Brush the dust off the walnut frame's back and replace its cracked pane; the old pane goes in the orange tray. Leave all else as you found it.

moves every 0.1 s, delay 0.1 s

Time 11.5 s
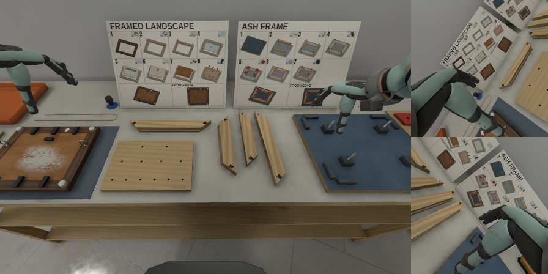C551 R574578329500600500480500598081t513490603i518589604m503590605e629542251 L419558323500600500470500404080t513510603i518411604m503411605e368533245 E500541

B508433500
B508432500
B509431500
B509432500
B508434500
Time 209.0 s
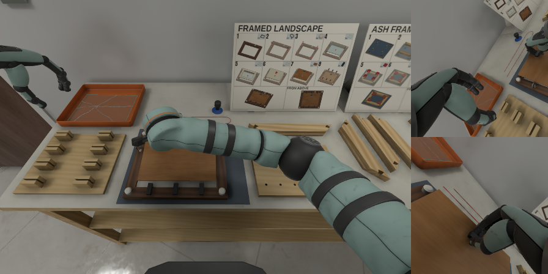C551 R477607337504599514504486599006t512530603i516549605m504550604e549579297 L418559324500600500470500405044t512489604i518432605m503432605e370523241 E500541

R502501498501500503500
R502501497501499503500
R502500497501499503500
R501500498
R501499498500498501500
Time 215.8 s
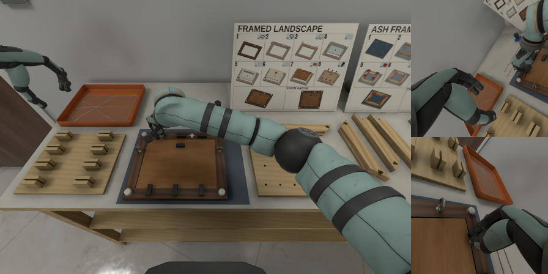C551 R460613342500600500426500568008t513530604i517550605m503550605e545574299 L418559324500600500470500405044t512489604i518432605m503432605e370523241 E500541

R501498499499453501500t500515494i499489496
R501498499500453501500i499490496m500495498
R502498500500453501500t500514495
R501498500500469501500t500515495
R500498499500498500500t500517494i499489496
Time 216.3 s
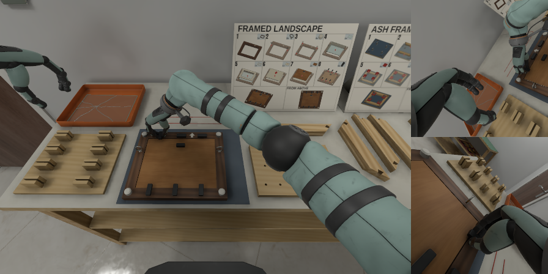C551 R460613342500600499401500489008t513529604i518550605m503550605e538572298 L418559324500600500470500405044t512489604i518432605m503432605e370523241 E500541

R501498498500513500500t501518493m501495498
hold
Rt501517493i500490496
hold
hold
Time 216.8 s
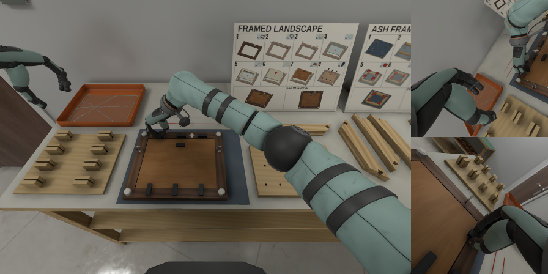C551 R460613342500600499400500498008t512530604i517550605m504550605e539572298 L418559324500600500470500405044t512489604i518432605m503432605e370523241 E500541

hold
Rt501514495i499492497m500495498
Rt500505499i500497499m500498499
Rt500499500i500501500m500501500
Rt500499500i500501500
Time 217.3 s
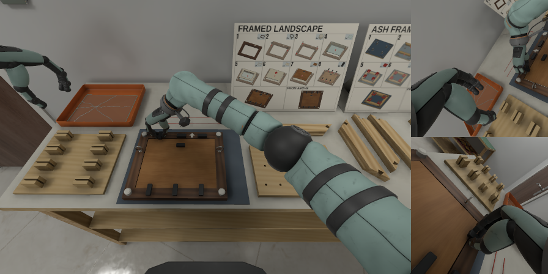C551 R460613342500600499400500498009t512528604i518550605m504551605e539572298 L418559324500600500470500405044t512489604i518432605m503432605e370523241 E500541

Rt500499500i500502500m500502500
Rt500498500i500502500m500503500
Rt500497500i500503500m500504500
Ri500502500
Rt500498500
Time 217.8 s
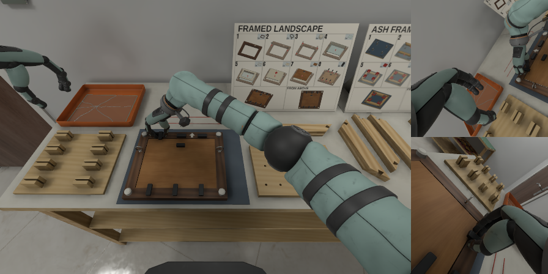C551 R460613342500600499400500498017t512525604i518553605m504555605e539572298 L418559324500600500470500405044t512489604i518432605m503432605e370523241 E500541

Ri500501500
R501497499i500501500
R501491499t501499500i500501500
R502483498500502500500
R506482499500512500500i500501500
R510485499500522500500
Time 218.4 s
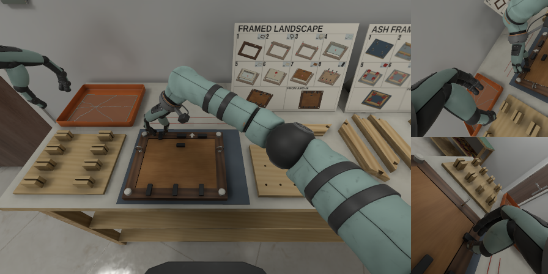C551 R461609342500600499400500502020t513523604i518555605m504556605e540571299 L418559324500600500470500405044t512489604i518432605m503432605e370523240 E500541

R513491499500530500500
R514497499500535500500
R515500498500538500500
R515500499500538501500
R515500499500538501500
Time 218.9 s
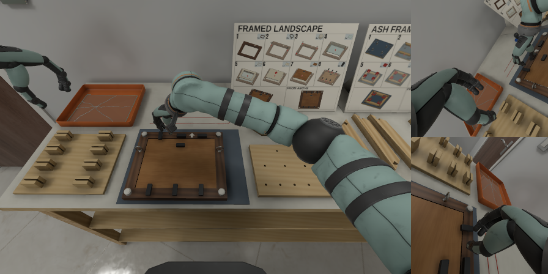C551 R467607342500600500416500554020t513523604i518556605m504556605e554570301 L418559324500600500470500405044t512489604i518432605m503432605e370523241 E500541

R515500499500538500500
R514500499500538500500
R514500499500538500500
R513503499500535500500m499500500
R511507499499529499500
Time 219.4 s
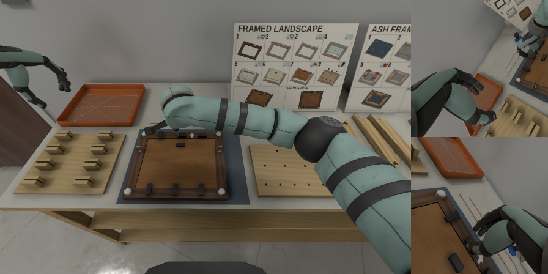C551 R475608343499600501479499598020t513523604i518556605m504556605e555569302 L418559324500600500470500405044t512489604i518432605m503432605e370523241 E500541

R507512498499517499500
R503513498500506499500
R501508499
hold
hold
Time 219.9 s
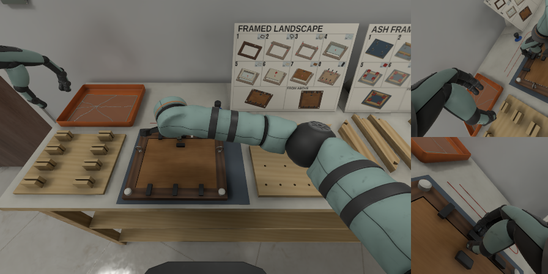C551 R477613343500600501500499600020t513523604i518556605m503556605e551572300 L418559324500600500470500405044t512489604i518432605m503432605e370523241 E500541

hold
Rt500505500i500496500m500495500
hold
Ri500496500m500495500
Rt500503500i500496500
Rt501510497i500494498m501496498
Rt503525489i499485494m501492496
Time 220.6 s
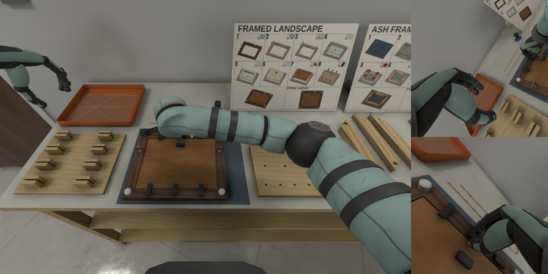C551 R477613343500600501500499600011t513527605i518552605m503551606e551572300 L418559324500600500470500405044t512489604i518432605m503432605e370523241 E500541

Rt504533481i499479489m501488494
Rt504530484i499481491m500489495
R501498498500490500500t503529485i500480491m500488495
R502498498500471500500t503527486
R502499498499457501500t501525487i503481492m501491496
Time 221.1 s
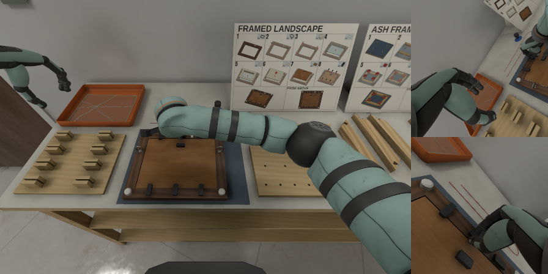C551 R477613342500600501494499600006t515531603i514551604m503549605e552572301 L418559324500600500470500405044t512489604i518432605m503432605e370523241 E500541

R502499498499453501500t499522490i504483493m501493497
R502498498500453501500t498519491i504485494m501494497
R501499498500453501500t497517493i502486495m501495498
R501499499500453501500t498515494i499489496
R501498499500453501500t500515494
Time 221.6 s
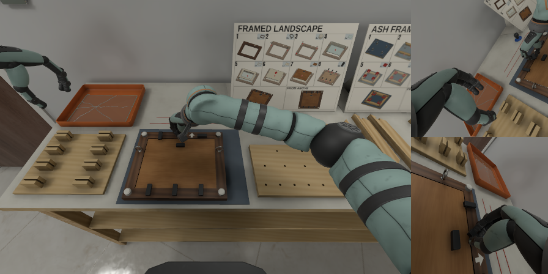C551 R477613342500600500421500561007t513530604i518550605m504550605e564572300 L418559324500600500470500405044t512489604i518432605m503432605e370523240 E500541

R501498499499453501500t500515494i499491496m500494497
R502499499499453500500i500491497
R501498499500469501500t501516494i500490496m500493497
R500498499500499501500t502521491i499487495m500492496
R501498498500513500500t502523490i499486494m500491496
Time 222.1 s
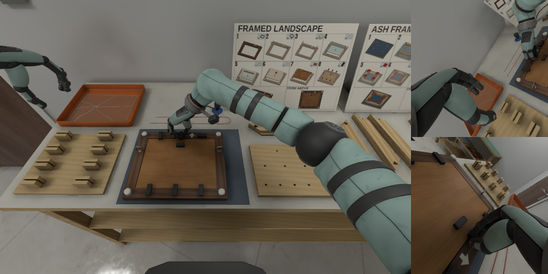C551 R478613342499600499401499486008t512530604i518550605m504550605e556572301 L418559324500600500470500405044t512489604i518432605m503432605e370523240 E500541

R501498498500509500500t502523490i499487495
hold
hold
Rt503522491i499488495
Rt501511496i499494498m500496498
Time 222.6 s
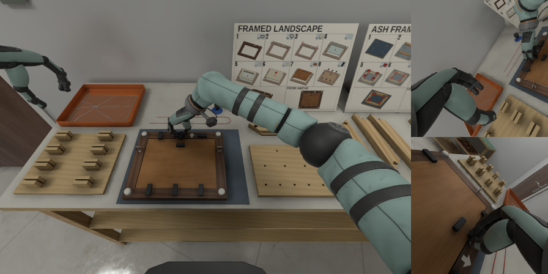C551 R477613342500600499400500498008t512530604i518549605m504550605e558572301 L418559324500600500470500405044t512489604i518432605m503432605e370523241 E500541

Rt500501500i500501500m500500501
Rt500499500m500501500
Rt500499500i500501500m500502500
Rt500499500i500502500
Rt500498500i500503500m500503500
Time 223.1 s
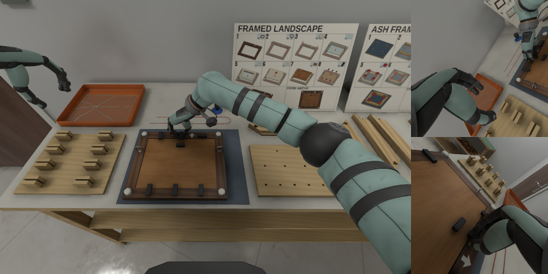C551 R478613342499600499400499498011t512527604i518551605m504551605e559572301 L418559324500600500470500405044t512489604i518432605m503432605e370523240 E500541

Rt500497500m500503500
Ri500501500
hold
hold
R501494499
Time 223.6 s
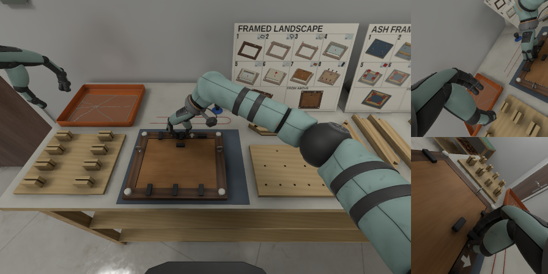C551 R478613342500600499400500498018t512524604i518554605m503555605e559572301 L418559324500600500470500405044t512489604i518432605m503432605e370523240 E500541

R501486499
R504482499501506500500i500501500
R508483499501516500500t500499500m500501500
R511488499500526500500
R514495499500534500500t501499500i500501500
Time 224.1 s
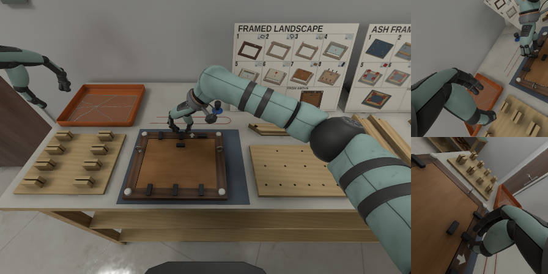C551 R480607342500600500401500515019t512524604i518554605m503555605e563569301 L418559324500600500470500405044t512489604i518432605m503432605e370523240 E500541

R515499499500537500500
R514500499500538501500
R514500499500538501500
R515500499499538500500
R515500499499538500500
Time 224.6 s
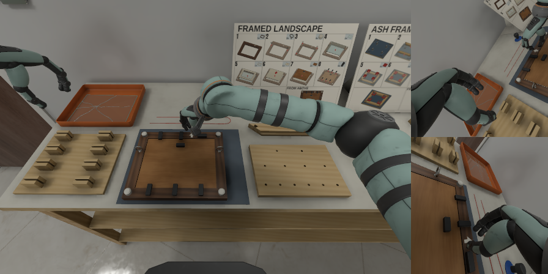C551 R487607342499600500435499576020t513523604i518555605m503556605e573564301 L418559324500600500470500405044t512489604i518432605m503432605e370523240 E500541

R515500499500538500500
R514502499500537500500
R513505499500533499500
R509509499500524499500
R504513499
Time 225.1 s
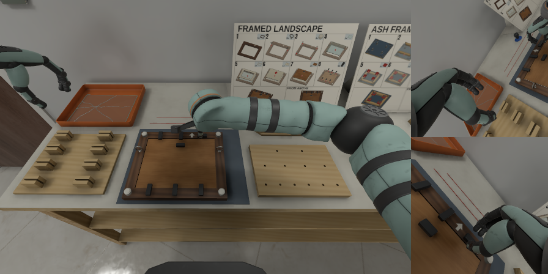C551 R494609342499600501495499600020t513523604i518555605m503556605e570563302 L418559324500600500470500405044t512489604i518432605m503432605e370523241 E500541

R502511498500503499500
R501504498
R501500499
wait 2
Rt500505500i500497500m500495500
hold
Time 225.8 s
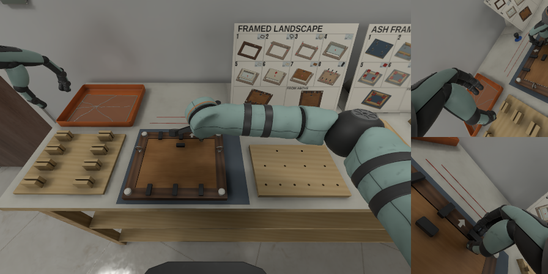C551 R495613342500600501501499600020t513523604i518555605m503556605e568565302 L418559324500600500470500405044t512489604i518432605m503432605e370523241 E500541

Ri500496500m500495500
Rt500503500i500496500m500497500
Rt500502499i500499499m500499499
Rt502517493i499490496m500494497
Rt504530484i499481491m500489494
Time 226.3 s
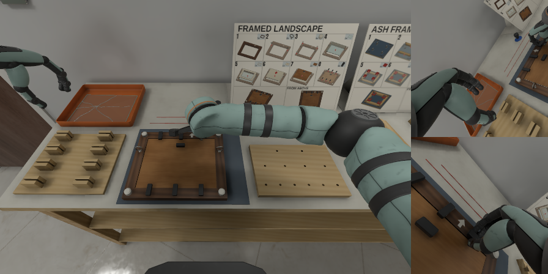C551 R495613342500600501501499600011t513528604i518552605m503551605e568565302 L418559324500600500470500405044t512489604i518432605m503432605e370523240 E500541

Rt505535479i499477488m501487493
Ri496477488m501486493
Rt506534479m501485493
R501498499500489501500t506532481i498478489
R501499498499470501500t505530483i498480490m500486493
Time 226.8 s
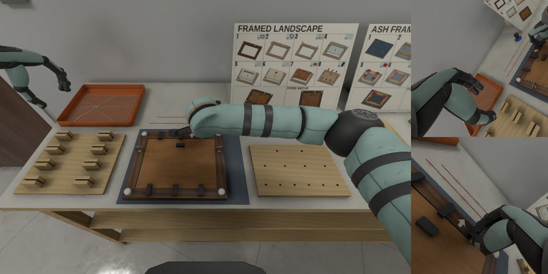C551 R495613342500600501501499600007t512531603i518550604m504551605e568565302 L418559324500600500470500405044t512489604i518432605m503432605e370523240 E500541

R501499498500458500500t505528485i499481491m499487494
R501498498500454500500t505526487i498483493m499488495
R502498498500452501500t504525488i499484493m500489495
R502499498500452501500t503523489m501492496
R501499498500453501500t500521490i503483493m501494497
